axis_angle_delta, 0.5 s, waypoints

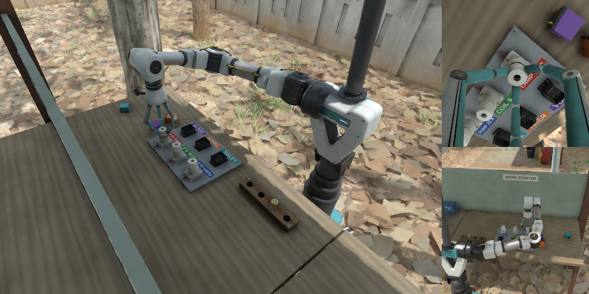R 543 -484 83, -2 0 -100, -99 -12 2, 29, tips 0 -19 199, 20 11 199, -17 11 199. Base. Camera 897 378 775, -46 -60 -65, -80 60 1

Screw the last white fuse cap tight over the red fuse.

position: -0.1 -0.3 -0.1; rotation: 0.00 0.00 -1.00 69.2; gripper: 1.4; thumb: 0.0 1.8 -0.6; index: -3.1 -1.1 -1.2; middle: 2.8 -1.3 -1.2
base: 0.0 0.0 0.0
